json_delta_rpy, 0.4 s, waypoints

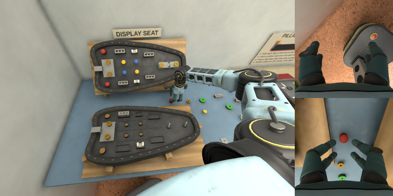R 489 -451 835, 8 -3 -100, 91 -40 9, 36, tips 18 -26 131, 19 26 131, -19 26 131, -19 -26 131. L 64 318 485, 0 0 -100, 48 -88 0, 112, tips 19 66 131, 19 -66 131, -19 -66 131, -19 66 131. Base. Head -29 50. Camera 119 -38 1452, 56 -31 -77, -48 -88 0

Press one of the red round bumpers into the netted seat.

{"right": {"position": {"x": 1.8, "y": -1.0, "z": -26.0}, "rotation": {"roll": 0.0, "pitch": -0.1, "yaw": 0.0}, "grip": 0.31, "thumb": {"thumb_x": 0.0, "thumb_y": 0.2, "thumb_z": 0.0}, "index": {"index_x": 0.0, "index_y": 0.5, "index_z": 0.0}, "middle": {"middle_x": 0.0, "middle_y": 0.3, "middle_z": 0.1}, "ring": {"ring_x": 0.0, "ring_y": -0.3, "ring_z": 0.1}}, "left": {"position": {"x": 0.1, "y": 0.3, "z": -0.2}, "rotation": {"roll": 0.0, "pitch": 0.0, "yaw": -0.8}}, "base": {"forward": 0.1, "left": 0.3, "turn_left": 0.0}}
